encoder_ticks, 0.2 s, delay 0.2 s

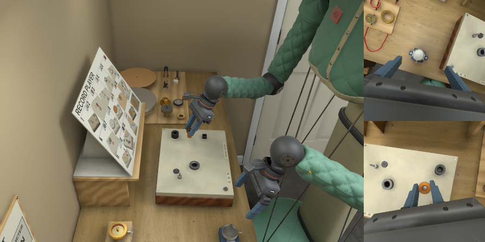R joints 6 15 -32 119 6 -90 23, 618 -52 963, 44 10 -89, 24 -97 1, 28. L joints -15 30 -1 135 22 -91 22, 515 342 1009, 42 0 -91, 0 -100 0, 110. Torso joints 942. Base. Camera 819 925 1790, -13 -77 -62, -99 14 4
2113,2217,1682,3406,2111,1020,2306,28,1878,2387,2032,3583,2293,1016,2293,110,942,0,0,2048

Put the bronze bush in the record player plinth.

2157,2154,1605,3361,2087,1008,2300,0,1878,2387,2032,3584,2292,1015,2293,110,943,0,0,2048
